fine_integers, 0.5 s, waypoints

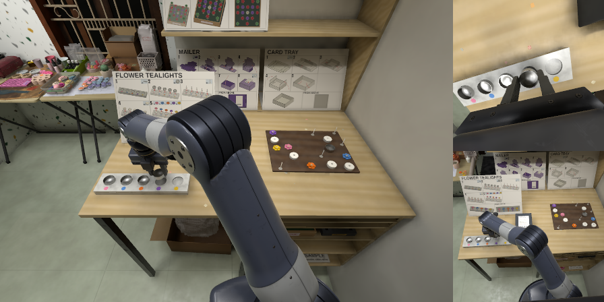R 501 336 71, 11 -2 -99, -11 -99 1, 38. Base. Head -6 45. Camera 22 146 632, 70 -7 -71, -10 -99 0
50101,33582,7053,31205,-1785,1689,3848,0,0,0,-1045,7869

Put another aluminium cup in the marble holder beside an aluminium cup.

50100,33568,6057,31241,-1779,1717,3607,5,-9,2,-1041,7868
